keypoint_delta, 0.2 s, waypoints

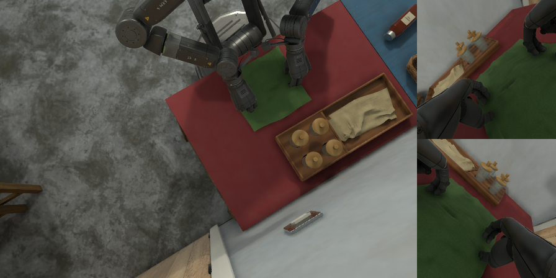R 133 1261 347, 0 100 1, 60 1 -80, 25, tips 15 30 125, 24 74 126, 7 66 126, -10 40 66, -22 39 59. L 301 1262 445, 0 100 2, -39 -1 92, 26, tips 15 -31 125, 24 -77 125, 6 -66 125, -10 -40 66, -22 -39 60. Base. Camera 2057, 0 99 16, 100 0 0

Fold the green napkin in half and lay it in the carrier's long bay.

R499503501502499498496500507t500505500i500499500m500499500r500500500l500500499 L500502500506501487493500517t500494500i500500500m500501500r500500500l500499499 B500500500
